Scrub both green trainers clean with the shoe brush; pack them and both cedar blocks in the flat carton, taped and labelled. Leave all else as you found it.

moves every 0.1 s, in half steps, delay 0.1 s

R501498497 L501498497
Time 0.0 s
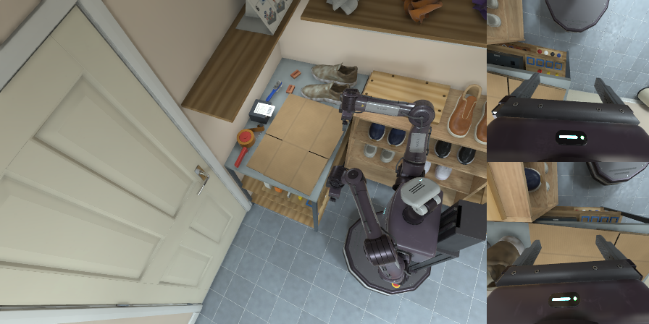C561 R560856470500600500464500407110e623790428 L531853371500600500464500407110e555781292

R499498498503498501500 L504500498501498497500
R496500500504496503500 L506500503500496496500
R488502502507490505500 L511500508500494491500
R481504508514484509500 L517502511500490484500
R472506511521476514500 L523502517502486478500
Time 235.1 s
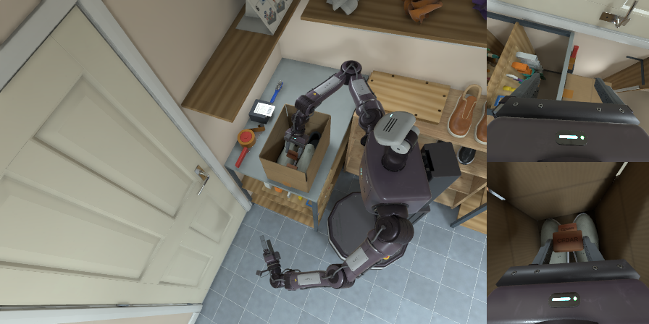C561 R485849425474588459416500554059e562793497 L437892330473505596487401501110e523833276

R496552488
R499538494e492508498
R501526497e492502498
R502516499
R503508501
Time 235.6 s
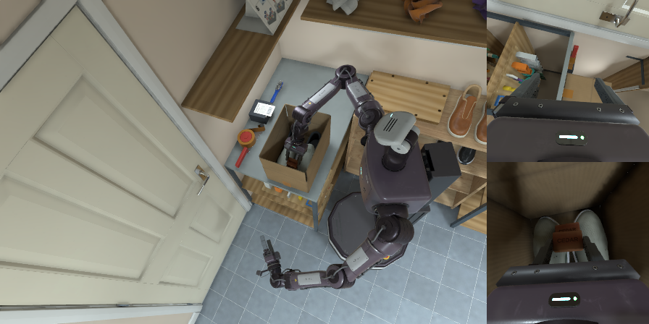C561 R484863422475588461416500554059e559797495 L438892330473505596487401501110e523833276

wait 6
R503500501
hold
hold
R503500501500500500513
hold
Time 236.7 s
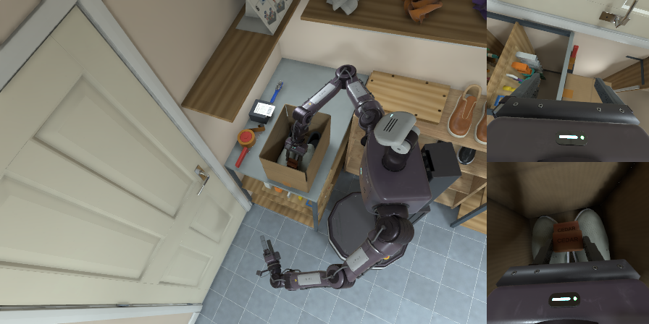C561 R484864422475588460416500554059e559797496 L438892330473504596487401501110e523833276

hold
hold
hold
hold
R502492499 L504498498500498500500
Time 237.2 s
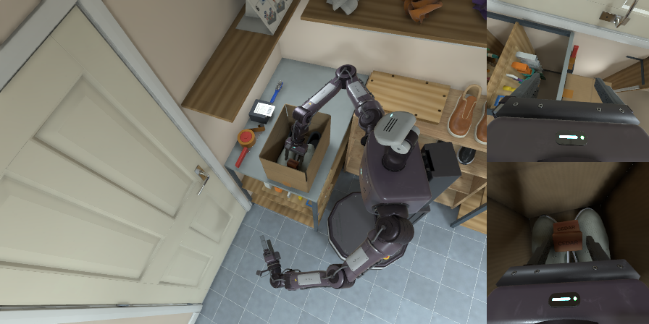C561 R484865422475588460416500554072e560797496 L438892330473504596487401501110e523833276

R502482499 L507502496500496500500
R502466499 L512504493500494500500
R504446503 L514506492500492500500
R508428511 L519508490500490500500
R515414524496500502500 L525510487500486500500
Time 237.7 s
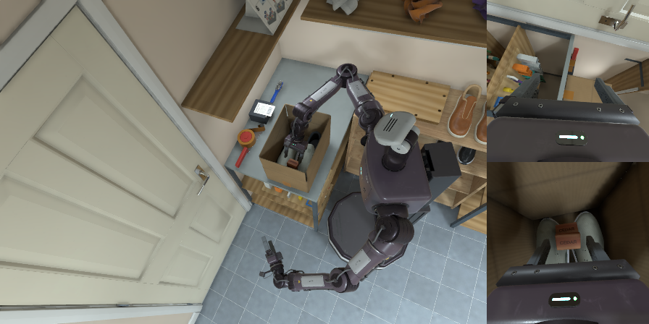C561 R484855423475588460416500554072e560795496 L440894329468505595487401500110e526834272

R518404529490500507500 L530508484500482500500
R517402527482500512500 L535506481498482501500
R513400525475500516500 L542500477496480500500
R511398524471500518500 L546492475493478499500
R491398512469496519500 L547488477491478500500
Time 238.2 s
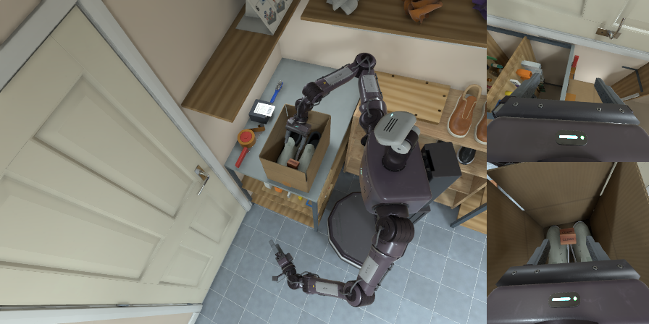C561 R488828430466578447416500554072e577785498 L449895323452507587487401501110e538832260

R459402495471492518500 L543484483491482500500
R431412482475488516500 L539482488489486501500
R417426472478486514500 L532480492489488501500
R420440470482488512500 L528480494491492500500
R437450472485490510500 L523482497493494499500
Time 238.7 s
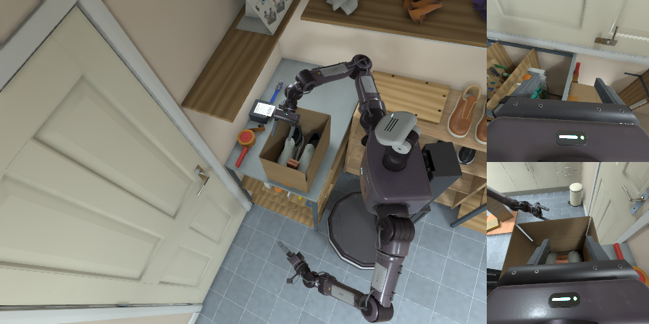C561 R472804427462557427411499546072e573786498 L460891319439515578486401509110e550822247

R457462480489492508500e443508492 L519486497496496500500
R475476488494496506500e462504493 L517488498496498502500
R488486495497498504500e478502496 L511490499
R496496497498500501500e487504498
Re496502497 L501498502500500500500
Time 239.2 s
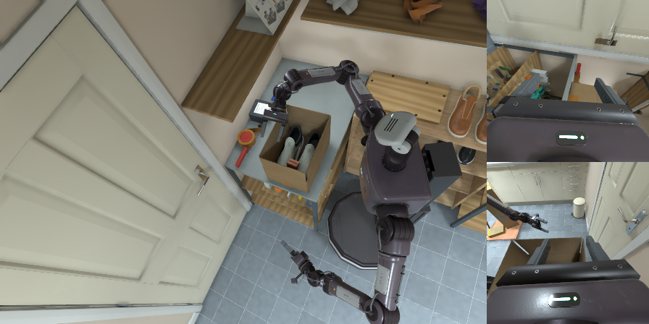C561 R463797423464549421409498541072e559789496 L463888319436518575486402512110e553816244

hold
hold
hold
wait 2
L500500500
hold
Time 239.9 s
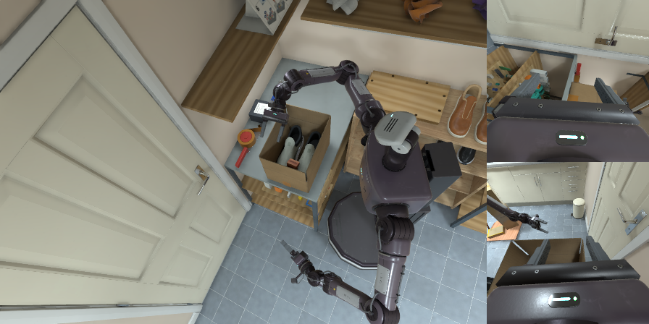C561 R463797423463549421409498541072e559789496 L463888319436518575486402512110e553816244

hold
hold
B500502498
B500508491
B499516480
B499524470
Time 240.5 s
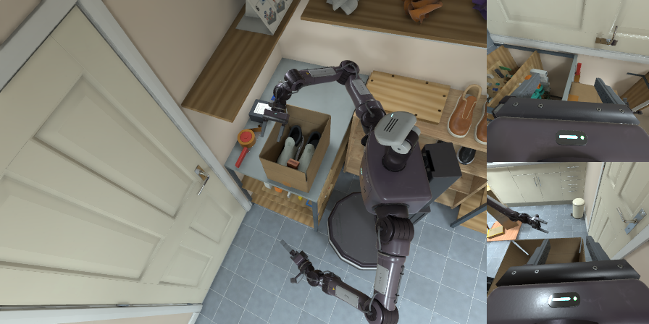C561 R463797424462549421409498542072e560789495 L462888320437518576486402513110e552816243

B499532461
B499539453
B499545445
B500551438
B500555432
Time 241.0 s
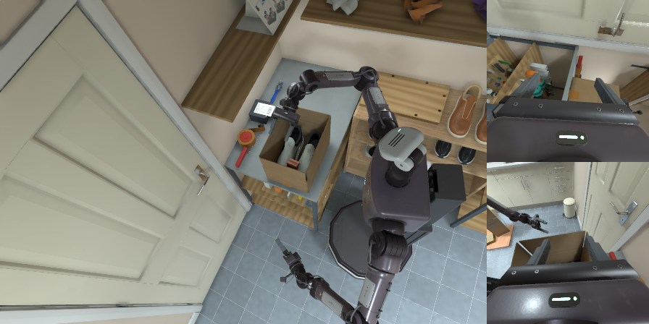C561 R473797424450549428417498556072e580789479 L456888322450518585489402514110e531816232

B501558428
B501561425
B501563423
B501563423
B501563423
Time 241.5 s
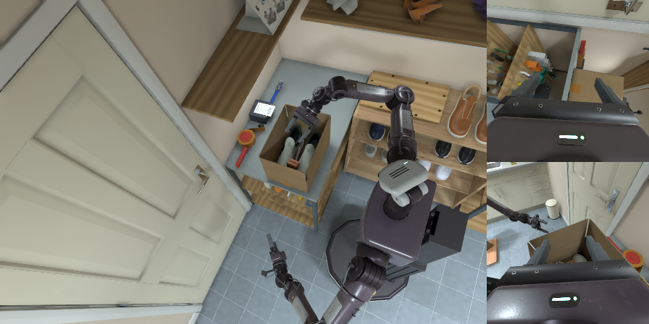C561 R491797422432549445436498577072e609789445 L445888329476518595493402517110e492817221

B500561425
B500558429
B500554434
B500550439
B500544446
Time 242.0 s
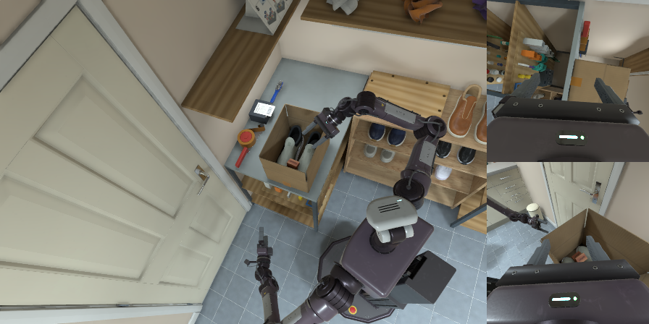C561 R506797415419549467461498592072e626789404 L436888338504518598498402518110e451817222

B500538454
B499531462
B499523471
B499515481
B500507491
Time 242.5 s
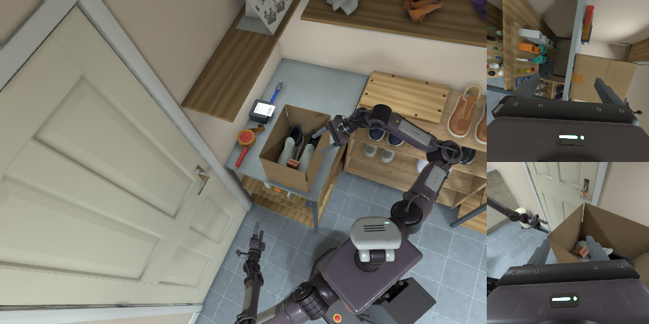C561 R514797409415549481477498597072e631789377 L432888345521518596501402518110e428817228

L503498501
hold
hold
hold
hold
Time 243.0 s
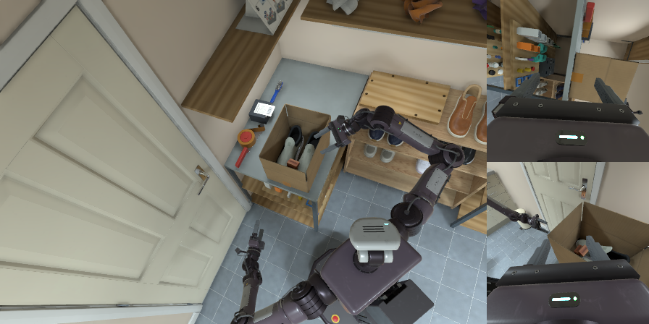C561 R516797409415549482478498598072e631789375 L432888346522518596502402518110e426817229

hold
hold
hold
R501498497
R501490497e496492502 L502490499e499494503
R501478497e496480502 L501478497e499482503
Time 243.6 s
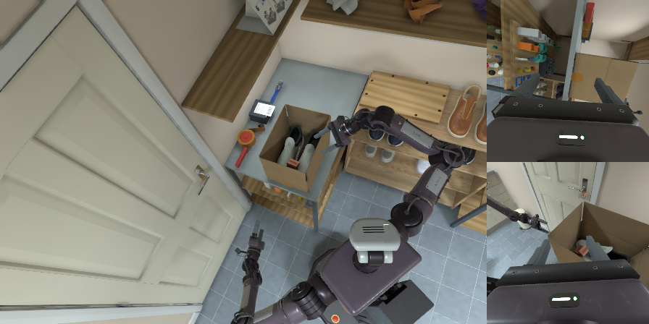C561 R515797408415549482478498598072e631789375 L432888346522518596502402518110e426816229

R503466496e495470503 L501466497e501470502
R503458496e496462505 L501458497e501462502
R501450497e494458506 L501450497e498456501
R502450499e492460507 L500450500e497456499
R501458497e494464506 L500456500e500462500
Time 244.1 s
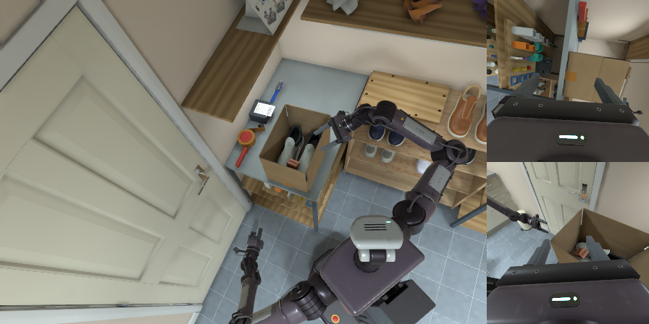C561 R515787408414549482478498598072e631780375 L432878346522518596502402518110e425807228

R501460497e496464505 L502460499e501464502
R501460497e496462502 L503460496e499462503
R501462497e496462502 L501462497e499466503
R501464497e495466503 L502464499e501468502
R501462497e496466505 L502462499e502466504
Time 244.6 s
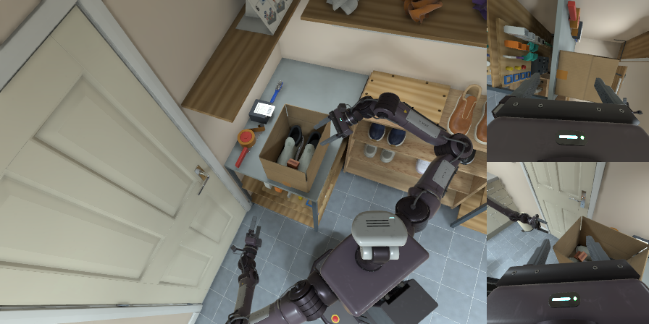C561 R515776408415549482478498598072e631769375 L432866346522518596502402518110e425796228

R502460499e496460502 L502460499e500462504
R504460498e498460501 L501462497e500464504
R503460496e496462502 L501460497e499464503
R500462496e495464503 L501462497e499466503
R501464497e496466505 L499464498e499468503
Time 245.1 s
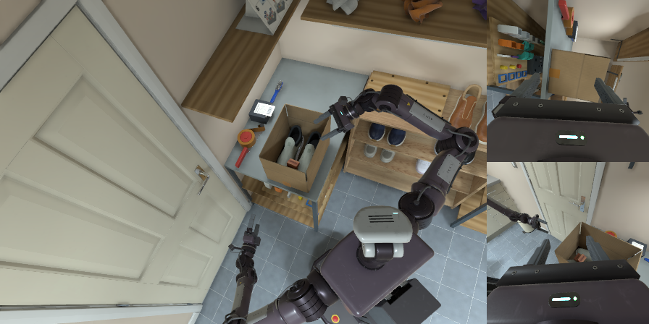C561 R515765408415549482478498598072e631759375 L432856346522518596502402518110e425785228

R501466497e496468505 L502466499e501468502
R501466497e496466502 L502466499e502468504
R503472496e500464500 L502472499e502470508
R504482498e500474500 L501482497e501482506
L501492497
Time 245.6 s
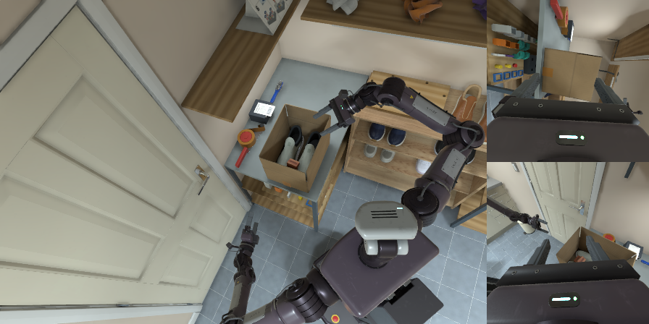C561 R515756408415549482478498598072e631749375 L432847346522518596501402518110e426776229

R501498497
hold
hold
hold
R501504502499502498538 L504494495500500504475
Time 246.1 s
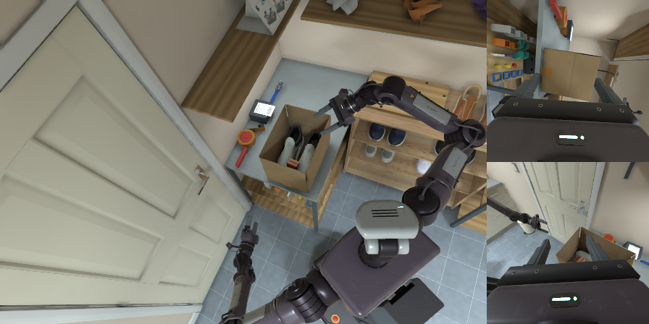C561 R515755408415549482478498598072e631747375 L432846346522518596501402518110e426775229

R499512512500504496500 L508488493499502510500
R496524522498508492500 L513478491496504518500
R494534531498512488500 L520470491495504528500
R493546542496516484500 L528460489493506538500
R491554550495518482500 L537452489492510548500
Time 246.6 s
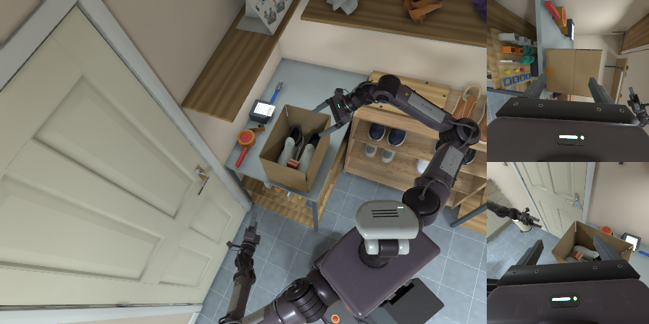C561 R514762415418555488486501599108e628748377 L436841344521525594519404521085e425769226

R490564558496522480500 L546448498489516556500
R489568565497524477500 L556448511489524560500
R489572567496524475500 L560454531491532564500
R489574567495524473500 L561464551496538564500
R490576569495526473500 L560476570498544560500
